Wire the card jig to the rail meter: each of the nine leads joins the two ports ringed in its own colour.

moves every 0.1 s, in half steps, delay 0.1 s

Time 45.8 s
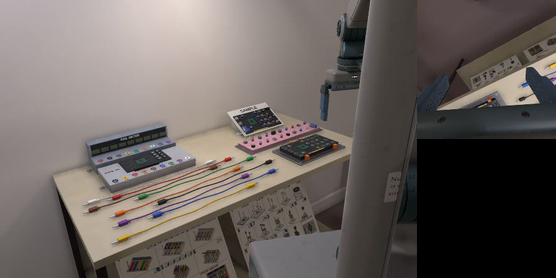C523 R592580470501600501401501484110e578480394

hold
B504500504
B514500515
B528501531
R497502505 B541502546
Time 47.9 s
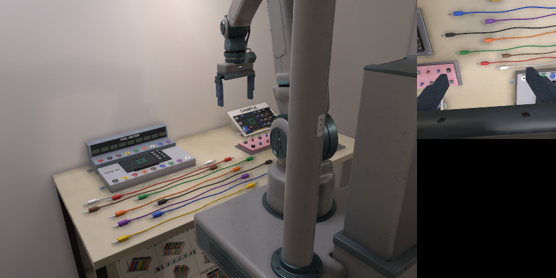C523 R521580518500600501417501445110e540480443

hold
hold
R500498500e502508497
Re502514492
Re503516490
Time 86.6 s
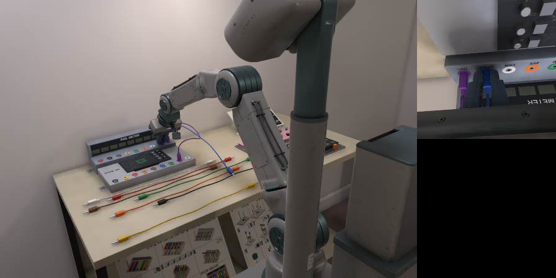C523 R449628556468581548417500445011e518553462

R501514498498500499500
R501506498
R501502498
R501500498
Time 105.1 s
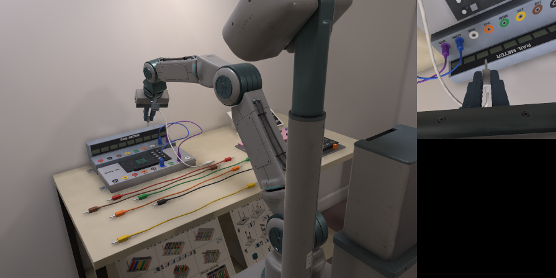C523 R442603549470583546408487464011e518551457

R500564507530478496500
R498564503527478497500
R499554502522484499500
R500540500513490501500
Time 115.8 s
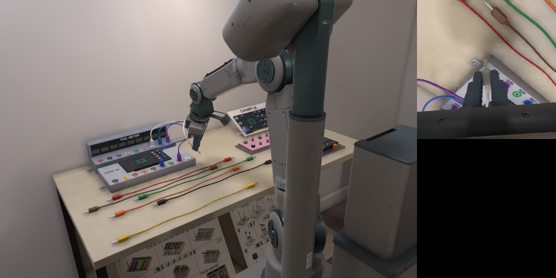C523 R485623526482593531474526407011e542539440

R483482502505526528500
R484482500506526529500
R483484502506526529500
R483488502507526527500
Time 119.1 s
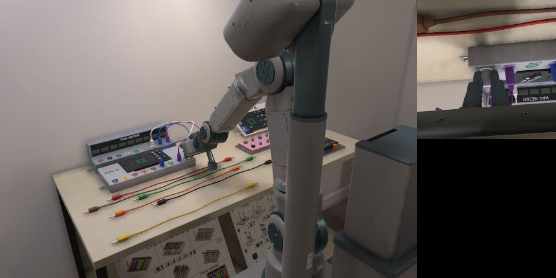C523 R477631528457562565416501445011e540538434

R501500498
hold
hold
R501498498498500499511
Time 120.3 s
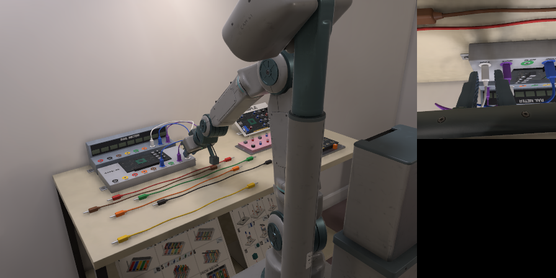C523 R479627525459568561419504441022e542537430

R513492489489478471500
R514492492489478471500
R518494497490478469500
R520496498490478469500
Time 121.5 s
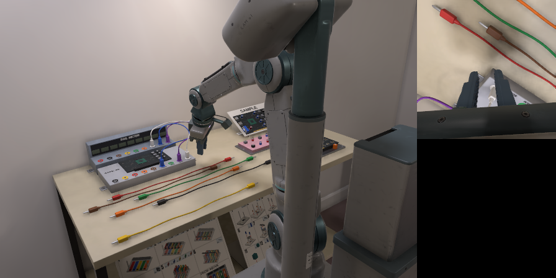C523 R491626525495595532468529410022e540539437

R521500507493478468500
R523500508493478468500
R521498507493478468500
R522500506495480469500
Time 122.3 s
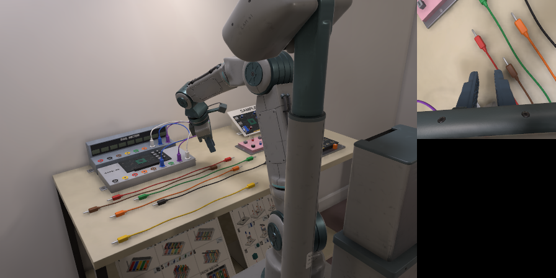C523 R501625528530591528511526404022e536542447

R523498508496480467500
R522498510496480467500
R522502510496478467500
R520504509497478468500
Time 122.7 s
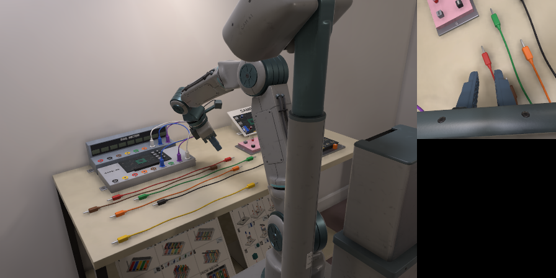C523 R506625530547583531531517407022e533544451

R517508507497478468500
R512512507497478468500
R509514505497480468500
R505512503498482471500
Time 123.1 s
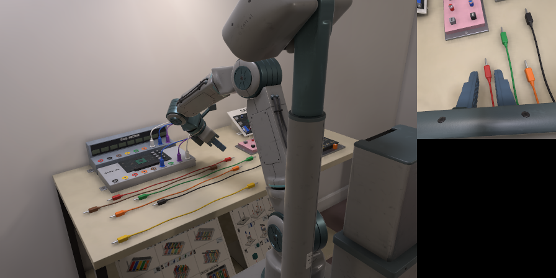C523 R509627532559571538549506413022e529546453

R503508502498488483500
R502502501
hold
R500500500500500500500
R502504501
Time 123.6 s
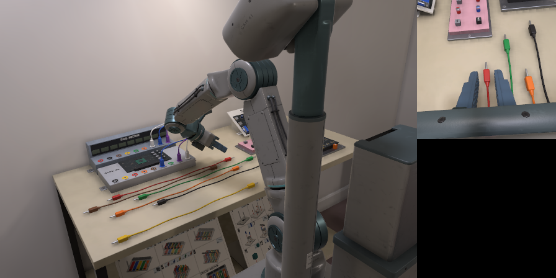C523 R509628532564565542555500416022e527547455

R511520509501500498500
R522538515
R522544515
R515538511
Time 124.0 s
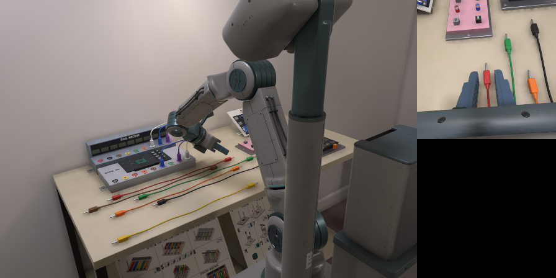C523 R512632534564564542555499416022e527548457

R508528507
R505518503501500498500
R502508501
hold
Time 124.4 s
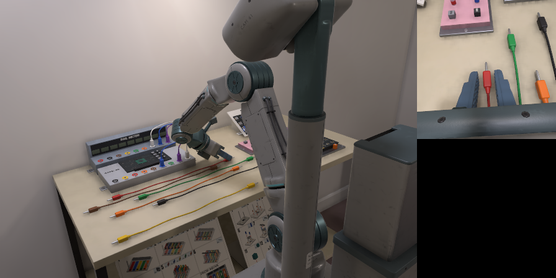C523 R514639536565563542555500416022e526550460

hold
hold
R500500500500500500478
hold
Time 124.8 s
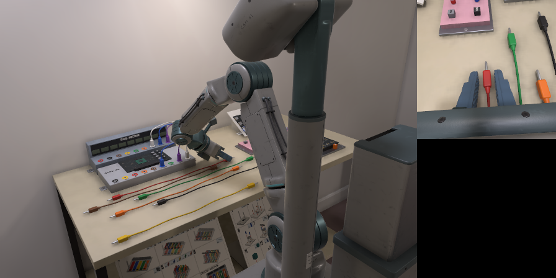C523 R514639536565563542555499416021e525550460

hold
hold
R498488499500502504500
R497464498500508512500
R486442497501514519500
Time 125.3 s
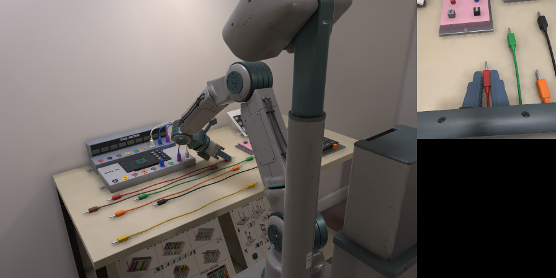C523 R514638536565564542554500416011e526550460

R472430493502520524500
R460424493503522527500
R454424492504524530500
R449428492503524532500
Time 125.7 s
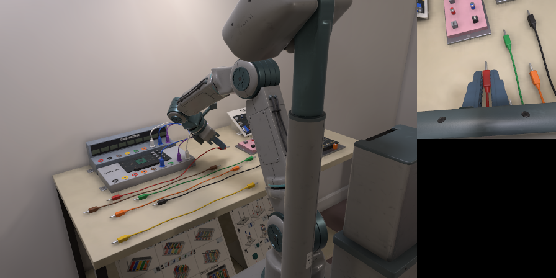C523 R508624535558574535542509410011e529546455

R445430492504524530500
R439436493504524530500
R433442492504522530500
R427450490505522531500
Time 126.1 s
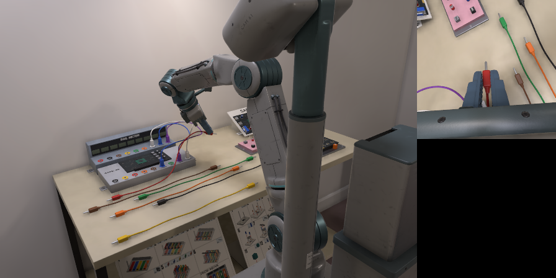C523 R497609533545585528522519404011e529545453

R421456489505522531500
R414466490504524530500
R411478490506524529500
R408488491506522529500
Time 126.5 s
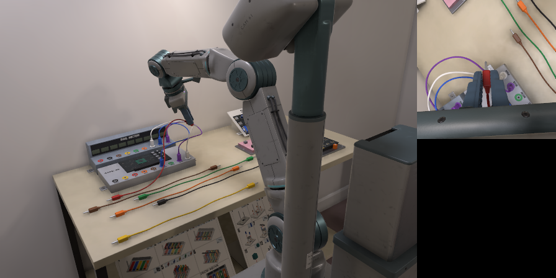C523 R480599530529593524501525403011e525547455

R406492490505522531500
R406498490505522531500
R406500490508522530500
R406500490508524530500e476514509
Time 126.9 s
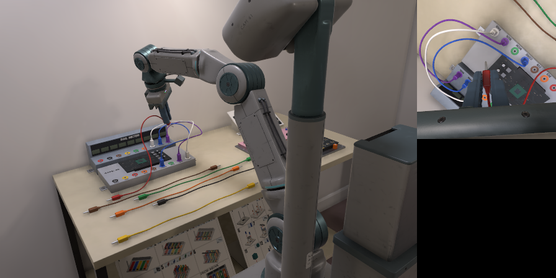C523 R460598528512596524479527406011e519550457

R405502489507524532500
R406504490508522530500
R406504490508522530500
R407508493508522530500
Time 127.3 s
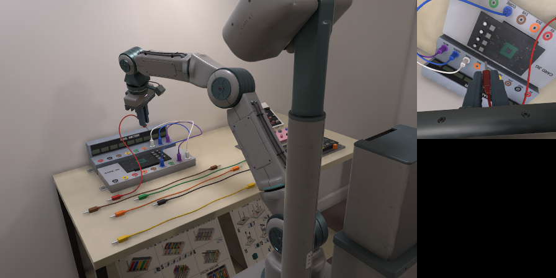C523 R440598526496596529457525413011e513553458

R409514494508522530500
R410520492509524528500
R413528491509524528500
R418536494510524531500
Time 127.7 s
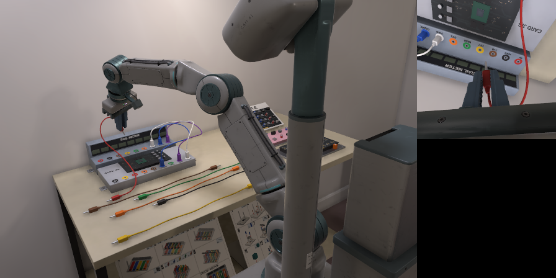C523 R420601524481591537438518424011e506557457

R422544495510522531500
R433552496509522528500
R451560497510522527500
R472558500509518521500
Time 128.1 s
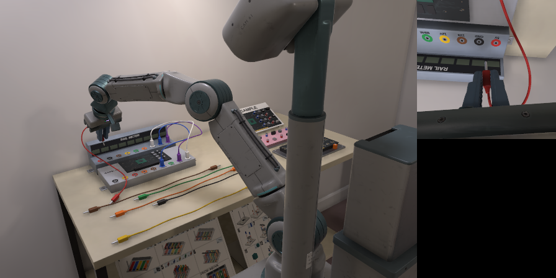C523 R403610522469583547423507436011e499560455

R490546501507512516500
R499532502504506509500
R503514499
hold
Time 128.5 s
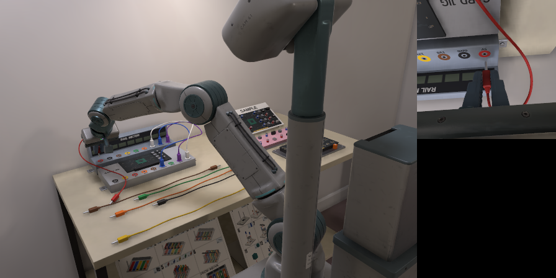C523 R399620522464576554417500444011e497559451

R500500500
hold
R499504502
R501510503
R500516504
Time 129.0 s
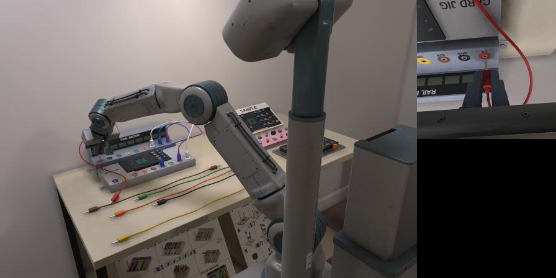C523 R399621523464576554417500444011e497560451

R499516502
R500514500
R501512498
R500510500
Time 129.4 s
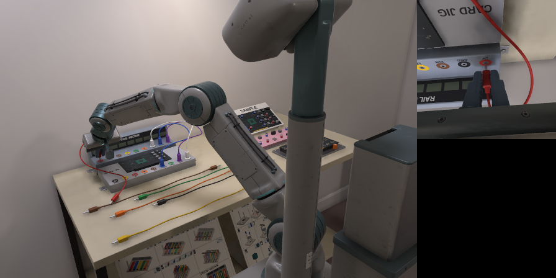C523 R399624523464576554417500444011e496560452

hold
hold
R499518502
R499530502
R497538505
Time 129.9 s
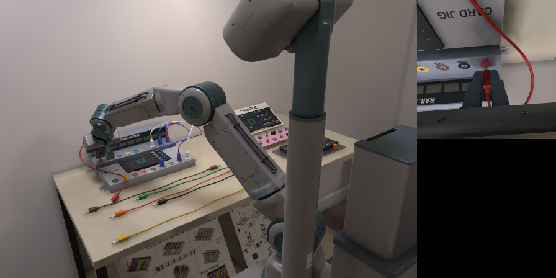C523 R399625523464576554417500444011e496560451

R496538507
R496540507
R499530502
R499522502
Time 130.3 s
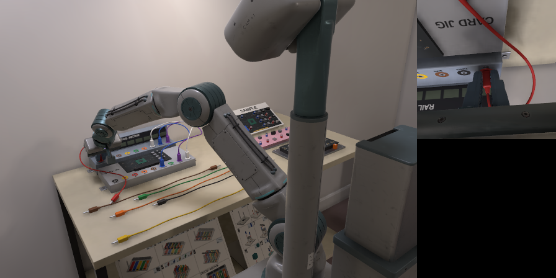C523 R399628523463575555417500444011e495561451

R500512500
R500506500
R500500500
hold
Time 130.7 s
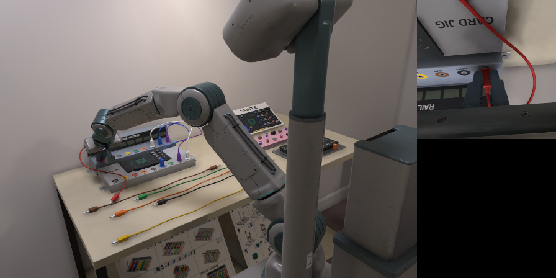C523 R399628523463575555417500444011e495561451

hold
R500500500498502499511
hold
hold
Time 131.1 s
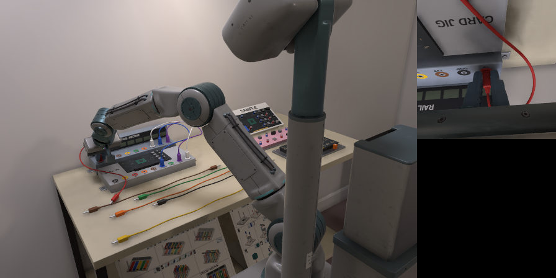C523 R399628523464576554417500444015e495561452

hold
R504496498
R509480489498502496500
R514462480494508494500
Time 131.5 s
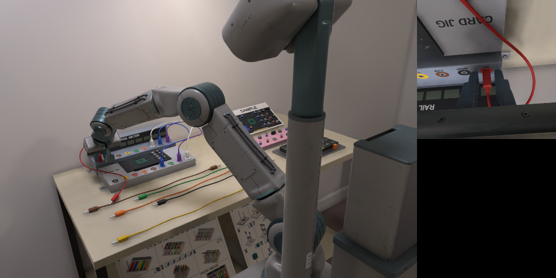C523 R400627523465577554417500445022e495561451

R514452480486516492500
R514448483480522491500
R512450486475526488500
R512448484475526488500
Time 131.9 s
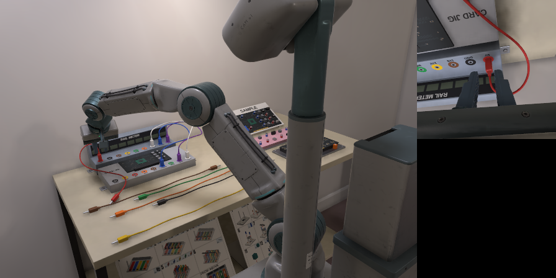C523 R403617519476584548410500456022e495560451

R516456477474526490500
R524460466474526492500
R529470457474526492500
R531480451474526492500
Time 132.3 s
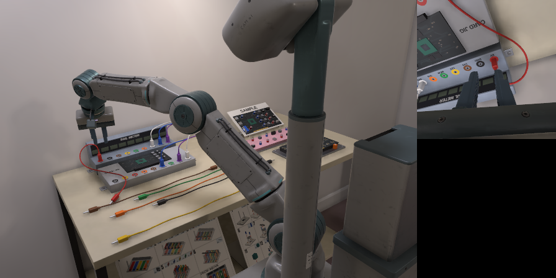C523 R407608513490593534403499474022e490566453

R533490447473526494500
R534494445472526496500
R534498445471526497500
R532502444472526500500
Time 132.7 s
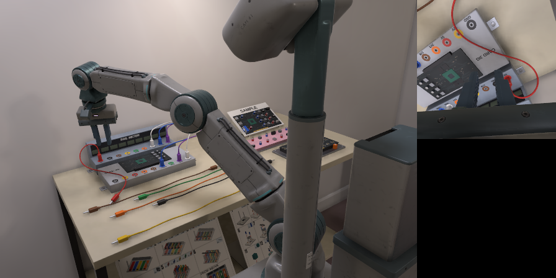C523 R414605501499599516400500494022e491565453

R530506443472526500500e534474501
R530506443472526500500
R528514447471526502500
R526520446472526505500
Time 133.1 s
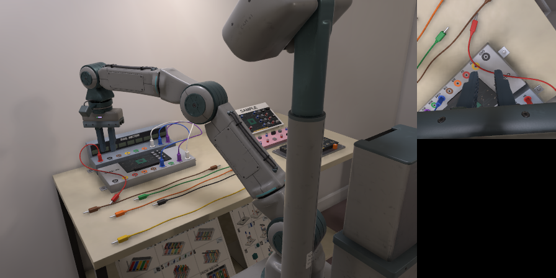C523 R420607489500600496401500513022e497560452

R522528453474526506500
R517536462474526508500
R512544470474526508500
R508548477473524510500
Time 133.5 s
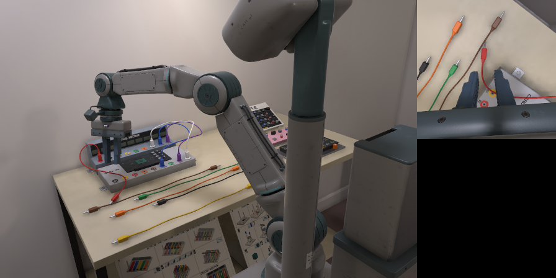C523 R424614480492597477405499532022e506554451

R503552483475524511500
R502550489478524510500
R500530496486516508500
R500510500494506503500
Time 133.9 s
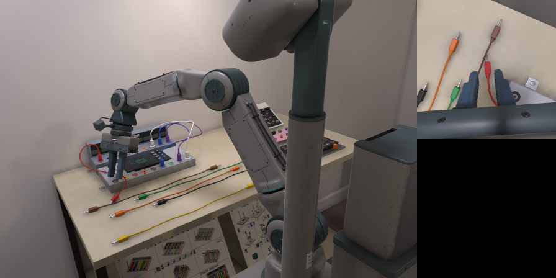C523 R425625477480591464412500548022e510552454

R500500500
hold
R501504498
R495526493496500502500
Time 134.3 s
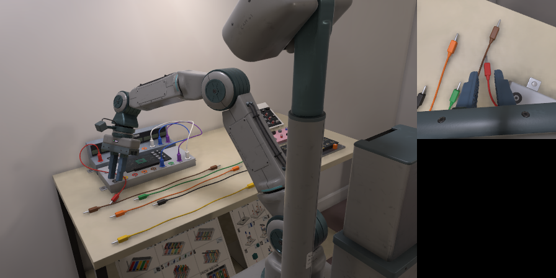C523 R425625477479590463413500549022e511553454

R491548488493500505500
R491556488493500505500
R494550490
R497536494497500501500
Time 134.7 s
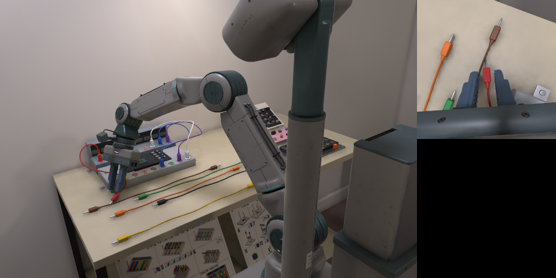C523 R424635474477588459413500549022e509554456

R498522496
R501510498
R501502498
hold
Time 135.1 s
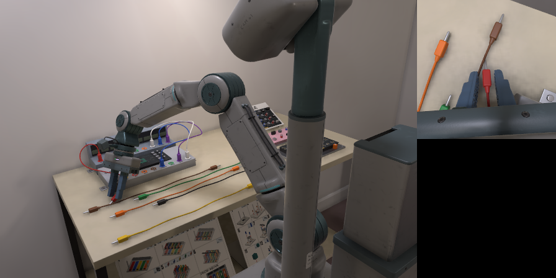C523 R423639474477588458413500549022e508556458

hold
R500500500500500500478
hold
hold
hold
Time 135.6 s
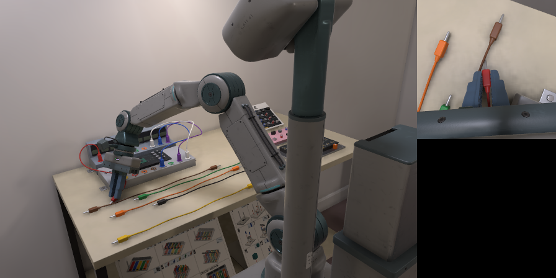C523 R423639474476588458413500549011e508556458

R500496500502498501500
R501486503512492500500
R504474505519486499500
R507470508526480499500
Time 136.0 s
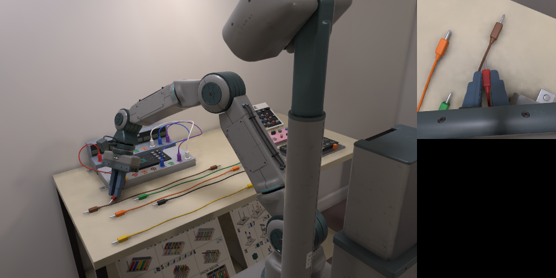C523 R423637474478590462411497545011e508555457

R508472514531478499500
R509474517532478497500
R510476522532478497500
R513480526531478499500
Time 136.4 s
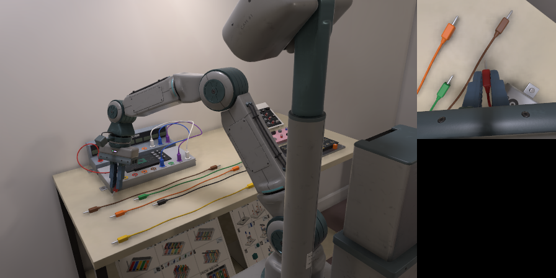C523 R425631477484596479405490529011e509552451

R515482527531476499500
R515482527531476499500
R514482529532478500500
R516482528531478502500
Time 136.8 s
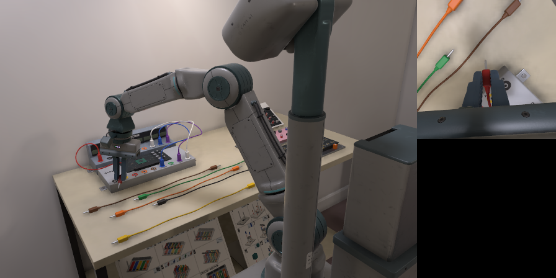C523 R428627483486599499401486509011e512549446

R515482527530478501500
R514482529530478501500
R512480528531478502500
R512480528531478502500
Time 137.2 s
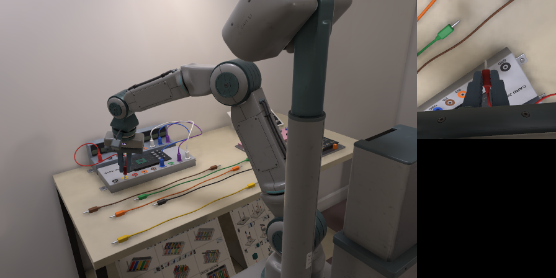C523 R431623489484597518402485490011e516545441

R512480528531478502500
R512480528531478502500
R513480526531478502500
R514486529531478502500
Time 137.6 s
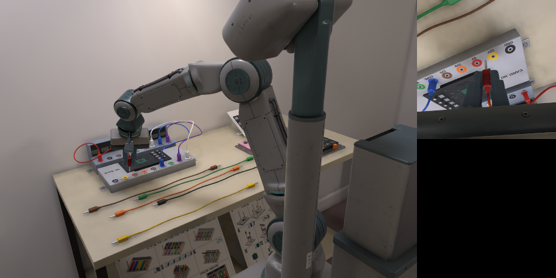C523 R433619495477590537405488470011e521542436

R512496528530478504500
R507508520530478504500
R502520513530478504500
R499528506528482504500
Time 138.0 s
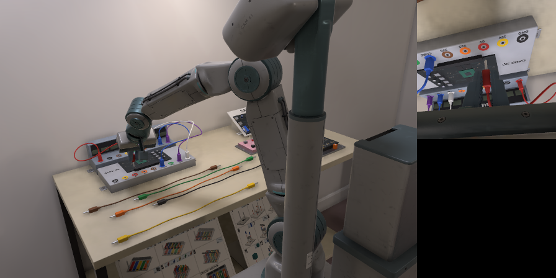C523 R435619499468579552412495453011e526540432

R496526502523484504500
R498516499513490501500
R500506500
hold
